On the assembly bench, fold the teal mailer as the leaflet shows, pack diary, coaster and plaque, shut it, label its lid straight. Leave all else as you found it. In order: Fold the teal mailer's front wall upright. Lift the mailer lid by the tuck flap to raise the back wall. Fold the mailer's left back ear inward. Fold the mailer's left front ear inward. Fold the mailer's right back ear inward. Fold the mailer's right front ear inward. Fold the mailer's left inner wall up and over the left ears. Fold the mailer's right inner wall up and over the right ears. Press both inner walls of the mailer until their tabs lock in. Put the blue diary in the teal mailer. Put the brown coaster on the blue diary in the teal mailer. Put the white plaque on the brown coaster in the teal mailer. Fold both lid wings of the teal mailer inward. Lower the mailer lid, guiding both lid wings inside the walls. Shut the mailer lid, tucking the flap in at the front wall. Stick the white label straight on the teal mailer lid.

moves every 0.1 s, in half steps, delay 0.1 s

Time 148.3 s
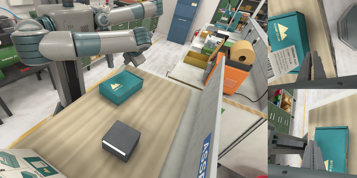C540 R499595421482575564565558451000e430550352 L477616437521597484423526558007e532536493

R494510491502502498500
R494520491
R495528493
R501532496
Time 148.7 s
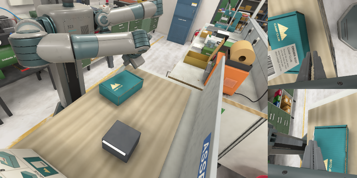C540 R499597419483574565565558451000e429552351 L477616437521597484423526558007e532536493

R509532494 L500498500
R519540488 L507500495502500502500
R531550480502500502500 L515502485505500507500
R536564475505500507500 L532506474510500512500e519526518
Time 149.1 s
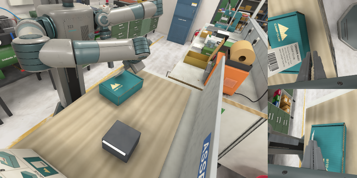C540 R501604417483574565565558451000e430556351 L477616436520597485422525558007e533537493

R538568473508500510500 L547508463513500517500
R533570476509500514500 L558512457514500521500
R526564481509500514500 L560516455516500522500
R519550488510500512500 L555522462516500522500
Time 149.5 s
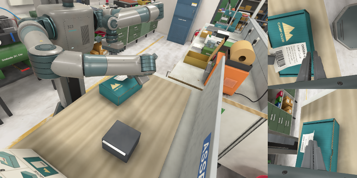C540 R506614413479570569562564454000e435563353 L484618431511599492421514559007e535540496

R512534492508500510500 L543526470514500519500
L529528479509500514500
R502506498502500502516 L515528489
L507528495
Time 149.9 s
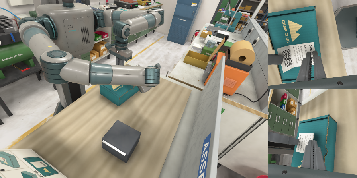C540 R508619412475565572558570457001e440570357 L491622426500600500420500560007e538548496

R500500502500500500500 L502526500
L500518502
L498512502
hold
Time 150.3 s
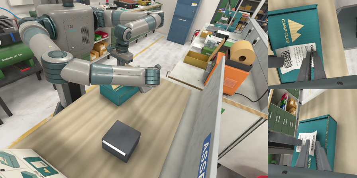C540 R509619412475565572558570457016e441570357 L492624425500600500420500560007e538551496

hold
R504498503497500495500
R510496502492500490500
R522492494487500483500
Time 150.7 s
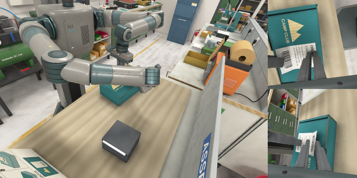C540 R509620412475566571558569457016e441570357 L492624425500600500420500560007e538551496

R528486483484500478500
R531480478484500478500e503462505
R524472474485500483500 L500510502
R494468460482498488500 L500498502
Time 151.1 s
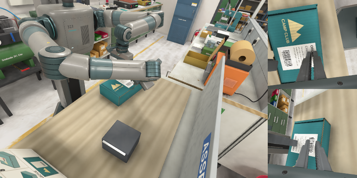C540 R513618409483574566565559452016e440566357 L492624425500600500420500560007e538551496

R459466441477494493500 L505484497
R426464421470490496500 L526480481
R410462414467488499500 L546482465e497492495
R404460409465488499500 L546496467e498502491
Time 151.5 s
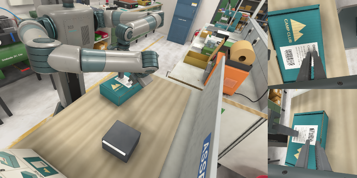C540 R507613400484582555569549447016e435558354 L494623423500600500420500560007e538551496

R403460406465488501540 L531510478
R405460407465488501540 L514522491
R405460407465486501540 L505524497
R408460410467488501540e429452479
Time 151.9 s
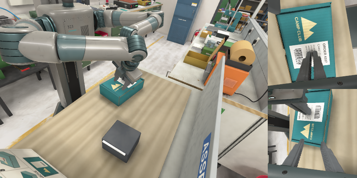C540 R492607385481591537573538443056e422548348 L499625420500600500420500560007e538551495

R413462415469488500540e432458482 L500508502
R427468428473490501540e441462488 L500496500
R443476441477492501500 L505484497
R463482464 L528480481
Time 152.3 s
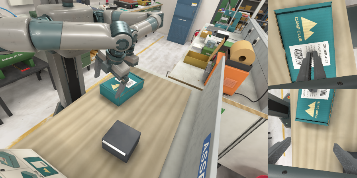C540 R479601371480596521577528442128e410541344 L499625420500600500420500560007e538552495

L550482465
L550496465
L533512476
L516522491
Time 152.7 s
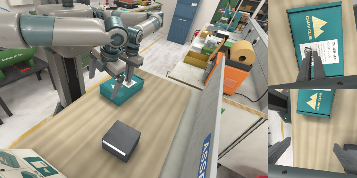C540 R476599368479596516577526442128e406538343 L506623415500600500420500560007e538552494

L504526499
hold
L500514502
hold
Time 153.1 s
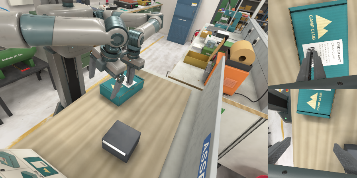C540 R476599368479596516577526442128e406538343 L507625414500600500420500560007e538554493

hold
hold
hold
L501480504
L506450511
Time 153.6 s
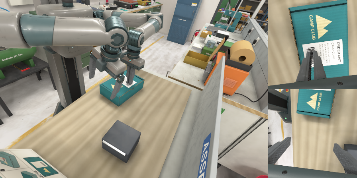C540 R476599368479596516577526442128e406539343 L507625414500600500420500560007e538554493

L523424539
L540412572498500500540
L560418604500500500540e529460608
L571428619500500500540e530468623
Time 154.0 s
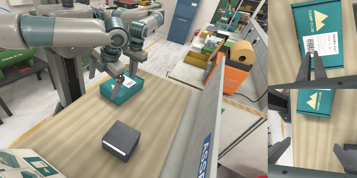C540 R476600368479596516577526442128e406538343 L511615420500600500420500560025e539549498

L575436622500500500540e525474626
L568444614502500500540
L557452600502500500540
L545460579502500500540
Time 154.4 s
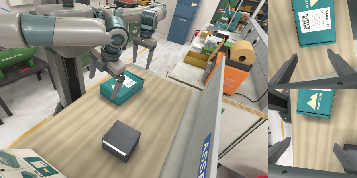C540 R476599368479596516577526442128e406538343 L523605438500600499420500560103e543544519

L528474553
L515486528
hold
hold
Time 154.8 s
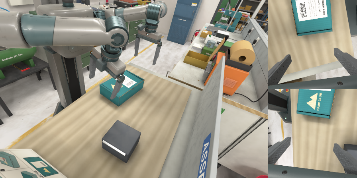C540 R476599368479596516577526442128e406538343 L528601446500600500420500560128e544543529

hold
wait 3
L498498500
hold
hold
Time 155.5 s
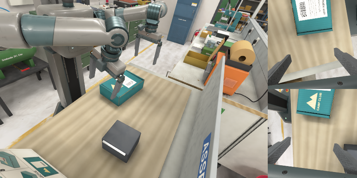C540 R476599368479596516577526442128e406538343 L528601446500600500420500560128e544543529

L498498502
hold
hold
hold
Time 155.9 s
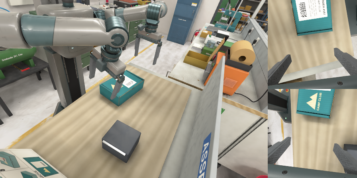C540 R476599368479596516577526442128e406538343 L528601446500600500420500560128e544543529

hold
hold
hold
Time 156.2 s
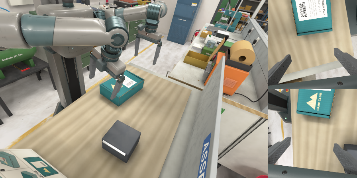C540 R476599368479596516577526442128e406538343 L528601446500600500420500560128e544543529

hold
hold
hold
hold
hold
hold
hold
hold
hold
hold
hold
hold
L498498502
done
